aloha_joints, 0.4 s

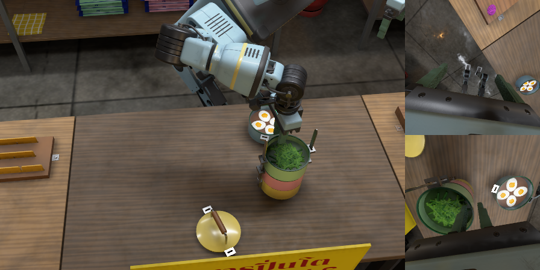R joints 17 131 25 104 127 -81 149, 475 -379 162, 1 -1 -100, -85 52 -1, 24. L joints 161 26 -90 83 120 -108 62, 505 130 272, 0 0 -100, 0 -100 0, 110. Torso joints 255. Camera 835 -1084 1151, -42 45 -79, 73 68 0
[2.807, 0.453, -1.565, 1.443, 2.093, -1.893, 1.080, 1.00, 0.299, 2.286, 0.435, 1.817, 2.212, -1.422, 2.596, 0.22, 0.255]

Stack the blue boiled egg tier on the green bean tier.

[2.806, 0.453, -1.565, 1.442, 2.093, -1.893, 1.079, 1.00, 0.338, 2.319, 0.501, 1.801, 2.275, -1.494, 2.520, 0.22, 0.255]
